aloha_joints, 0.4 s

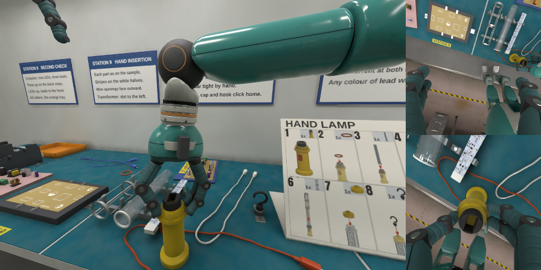R joints 94 28 -78 88 91 -80 148, 429 49 107, -5 9 -99, 36 -93 -10, 40, tips 0 -29 145, 12 28 146, -12 28 146. L joints 107 73 -61 84 -74 115 -50, 471 306 399, 0 0 -100, 0 -100 0, 126, tips 0 75 145, 12 -74 147, -12 -74 147. Torso joints 476. Base. Camera 201 -1 283, 98 -1 -20, -1 -100 0
[1.862, 1.274, -1.067, 1.459, -1.290, 2.004, -0.875, 1.00, 0.000, 0.075, 0.145, 0.012, -0.074, 0.147, -0.012, -0.074, 0.147, 1.645, 0.485, -1.354, 1.540, 1.590, -1.399, 2.575, 0.32, 0.000, -0.029, 0.145, 0.012, 0.028, 0.146, -0.012, 0.028, 0.146, 0.476, 0.000, 0.000, 0.000]

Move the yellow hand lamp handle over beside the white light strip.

[1.862, 1.274, -1.067, 1.458, -1.290, 2.004, -0.876, 1.00, 0.000, 0.075, 0.145, 0.012, -0.074, 0.147, -0.012, -0.074, 0.147, 1.637, 0.485, -1.358, 1.540, 1.581, -1.393, 2.572, 0.20, 0.000, -0.013, 0.141, 0.012, 0.015, 0.143, -0.012, 0.015, 0.143, 0.476, 0.000, 0.000, 0.000]
